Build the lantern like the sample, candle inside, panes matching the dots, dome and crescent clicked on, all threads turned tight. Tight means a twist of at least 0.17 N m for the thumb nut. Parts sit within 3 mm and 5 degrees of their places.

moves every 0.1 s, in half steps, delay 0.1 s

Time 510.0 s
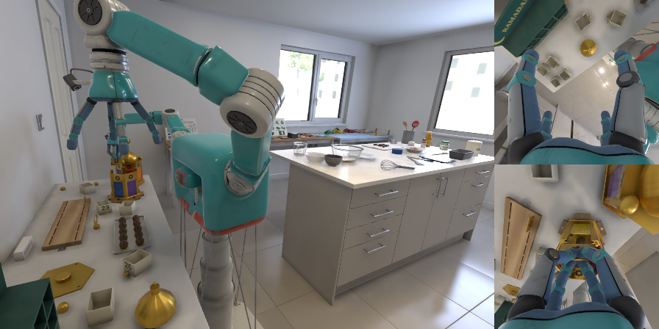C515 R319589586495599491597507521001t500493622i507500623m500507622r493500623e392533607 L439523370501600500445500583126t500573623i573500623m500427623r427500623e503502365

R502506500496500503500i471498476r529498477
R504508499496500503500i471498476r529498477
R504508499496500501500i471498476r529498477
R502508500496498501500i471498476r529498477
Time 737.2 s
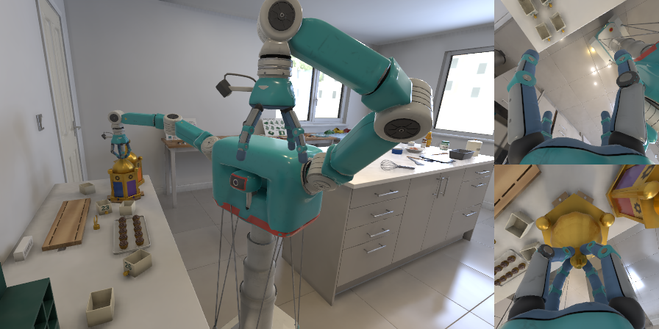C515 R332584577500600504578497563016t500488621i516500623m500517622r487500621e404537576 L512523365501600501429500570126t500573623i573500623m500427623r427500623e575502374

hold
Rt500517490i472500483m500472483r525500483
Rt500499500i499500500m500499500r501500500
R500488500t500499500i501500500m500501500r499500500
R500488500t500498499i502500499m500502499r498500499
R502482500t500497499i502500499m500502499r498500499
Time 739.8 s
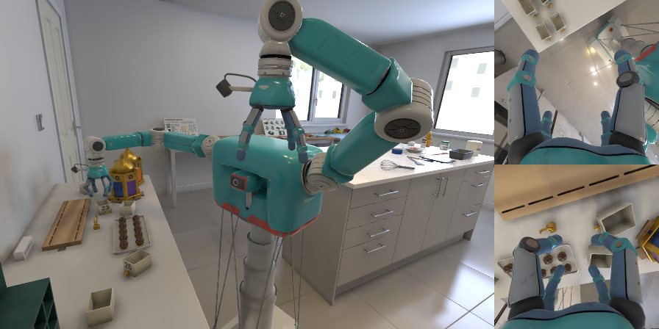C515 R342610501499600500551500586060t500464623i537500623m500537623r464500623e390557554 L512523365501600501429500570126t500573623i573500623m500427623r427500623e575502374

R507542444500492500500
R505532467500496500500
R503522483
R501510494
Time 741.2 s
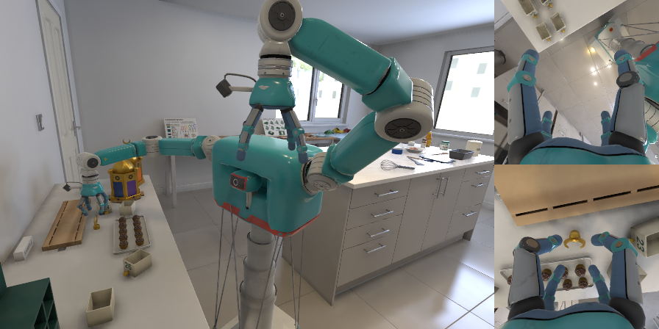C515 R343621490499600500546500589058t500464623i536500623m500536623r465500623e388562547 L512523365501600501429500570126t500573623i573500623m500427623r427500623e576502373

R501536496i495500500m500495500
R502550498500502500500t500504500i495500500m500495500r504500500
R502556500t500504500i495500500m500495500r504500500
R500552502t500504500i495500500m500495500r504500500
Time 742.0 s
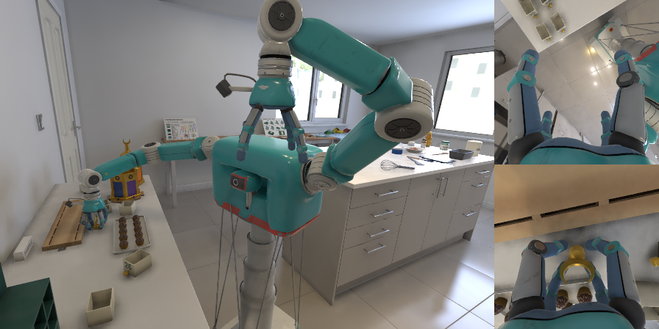C515 R343638489500600500547500588037t500475623i525500623m500525623r474500623e388570544 L512523365501600501429500570126t500573623i573500623m500427623r427500623e576502373

Rt500504500i495500500m500495500r504500500
R500496502t500504500i495500500m500495500r504500500
Rt500504500i495500500m500495500r504500500
Rt500504500i495500500m500495500r504500500
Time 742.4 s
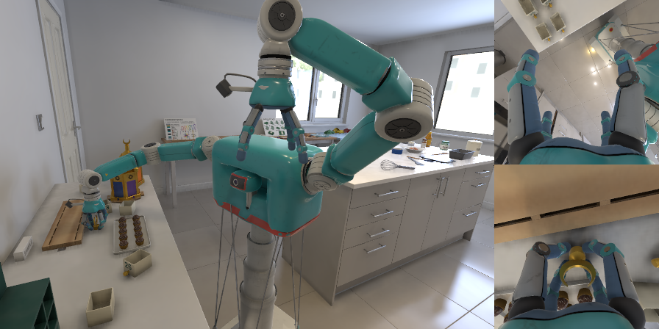C515 R343639489500600500547500588025t500480623i519500623m500519623r479500623e388570544 L512523365501600501429500570126t500573623i573500623m500427623r427500623e576502373

Rt500504500i495500500m500495500r504500500
Rt500504500i494500500m500495500r505500500
Rt500499500i499500499m500499499r505500500
Rt500506497i489500495m500489495r509500496
Rt500521487i470500479m500470479r528500481
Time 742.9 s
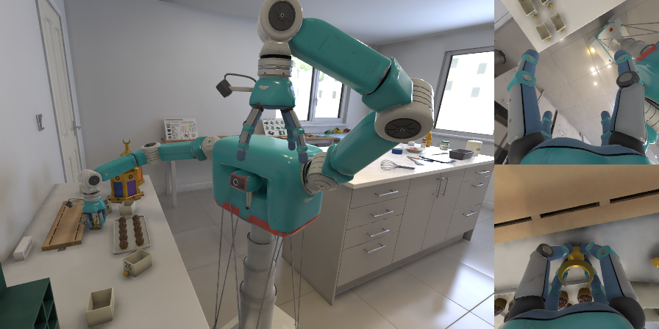C515 R343639489500600500547500588021t500482623i516500624m500517624r482500624e388570544 L512523365501600501429500570126t500573623i573500623m500427623r427500623e576502373

R500496502t500531477i459500462m500459463r539500464
R500486502t500525483i464500471m500465472r533500474
R501470506t500524484i465500472r532500475
R501454520r532500476
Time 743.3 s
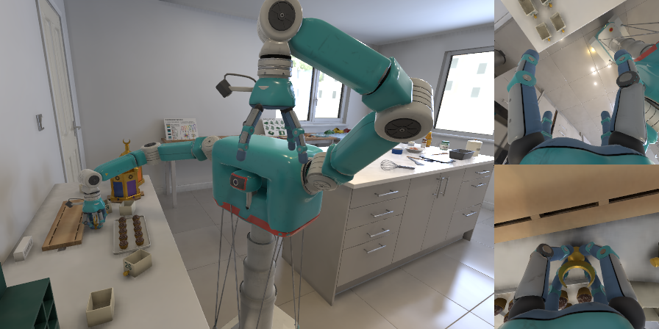C515 R343637489500600500547500588016t500485622i514500623m500515623r484500622e388568545 L512523365501600501429500570126t500573623i573500623m500427623r427500623e576502373

R500440536498498500500
R497432557
R495430574500496498500
R494430580500496498500
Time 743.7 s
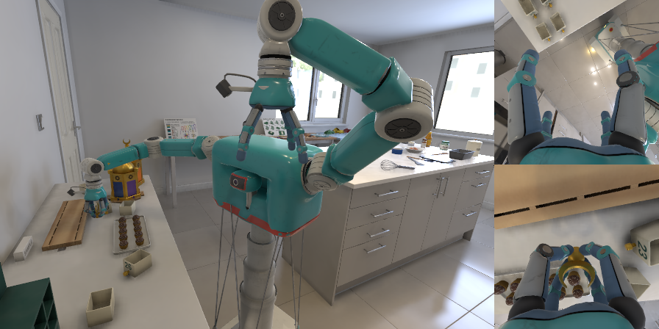C515 R342624499499600499546501589016t500485622i514500623m500515623r484500622e390560556 L512523365501600501429500570126t500573623i573500623m500427623r427500623e576502374

R495432582500496500500
R495432584500494500500
R495432584
R495432584502496500500
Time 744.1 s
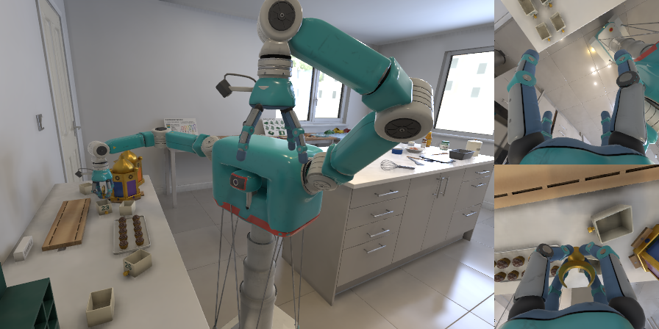C515 R341610517500600499543501590016t500485622i514500623m500515623r484500622e396549567 L512523365501600501429500570126t500573623i573500623m500427623r427500623e576502373

R495434584502494500500
R493434582
R495434582500496500500
R495434584500496500500
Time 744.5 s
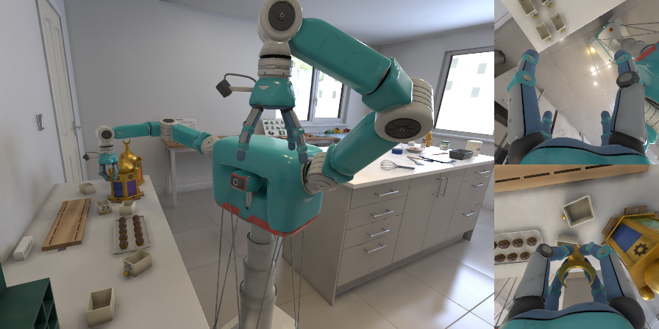C515 R339596535500600500540500592016t500485622i514500623m500515623r484500622e402540574 L512523365501600501429500570126t500573623i573500623m500427623r427500623e576502373

R495432584500496500500
R495434582500494500500
R495436584
R493440588500496500500
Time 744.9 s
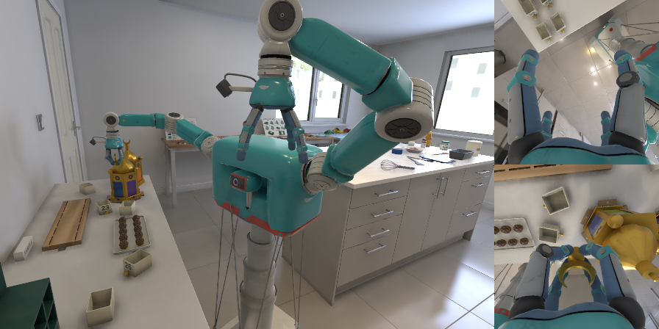C515 R338582554500600500536501593016t500485622i514500623m500515623r484500622e407534578 L512523365501600501429500570126t500573623i573500623m500427623r427500623e576502374

R493446588500496500500
R495464582500496500500
R495484572
R496496551502498500500
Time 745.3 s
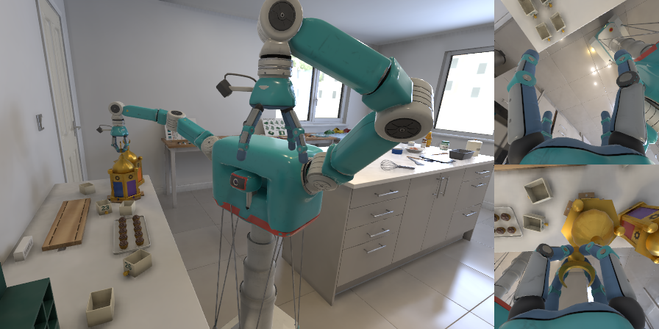C515 R336573570500600499534501594016t500485622i514500623m500515623r484500622e407533578 L512523365501600501429500570126t500573623i573500623m500427623r427500623e576502373

R499502531
R500502516
R501500508
R501498504
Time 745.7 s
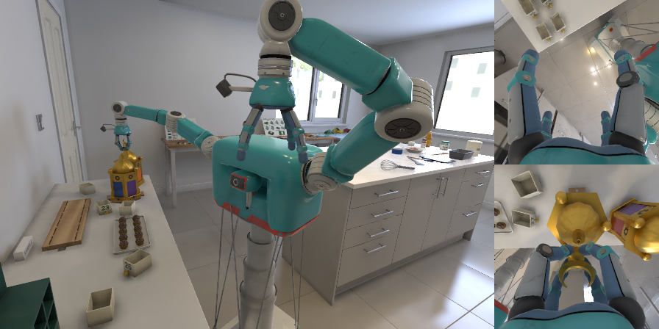C515 R336573578500600500533500594016t500485622i514500623m500515623r484500622e407534578 L512523365501600501429500570126t500573623i573500623m500427623r427500623e576502373

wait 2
Ri465500471m501466473
Rm501466473
Rm501466473
Rm501466473
Rm501466473
Rm501466473
Rm501466473
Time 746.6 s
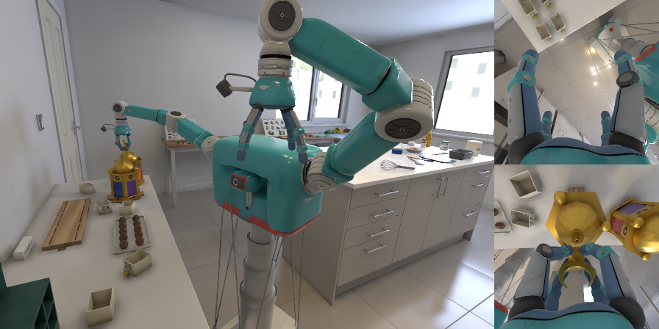C515 R336573578500600500533500594016t500485622i514500623m500515623r484500622e407534578 L512523365501600501429500570126t500573623i573500623m500427623r427500623e576502373

Rm501466473
R498498500m502466473
R496500499m502466473
R493502497m502466473
R493502497502498502500m502466473
R493502497m502466473
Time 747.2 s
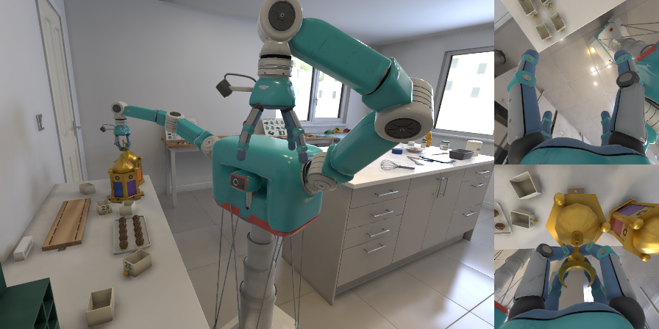C515 R334574578500600500533500594016t500485622i514500623m500515623r484500622e406535577 L512523365501600501429500570126t500573623i573500623m500427623r427500623e576502373

R494500499m502466473
R494502499m502466473
R494504499502500502500m502466473
R496504499m502466473
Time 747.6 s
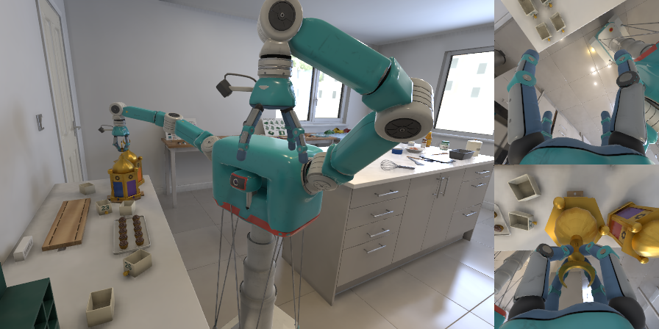C515 R333575577499600501532499595016t500485622i514500623m500515623r484500622e404536576 L512523365501600501429500570126t500573623i573500623m500427623r427500623e576502373

R500504500m502466473
R500504500m502466473
R500504500m502466473
R500506500m502466473
